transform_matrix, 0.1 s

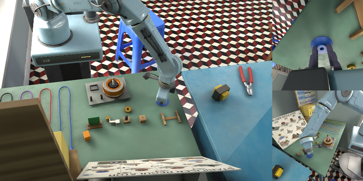R 454 446 17, 1 0 -100, 88 -48 1, 22. Base. Camera 1067 154 875, -61 16 -78, 20 98 5
matrix: 0.484 0.875 0.007 0.454 0.875 -0.484 0.002 0.446 0.005 0.006 -1.000 0.017; gripper: 0.022
base: 0.000 0.000 0.000

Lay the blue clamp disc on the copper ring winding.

matrix: 0.484 0.875 0.008 0.454 0.875 -0.484 0.002 0.446 0.005 0.006 -1.000 0.023; gripper: 0.000
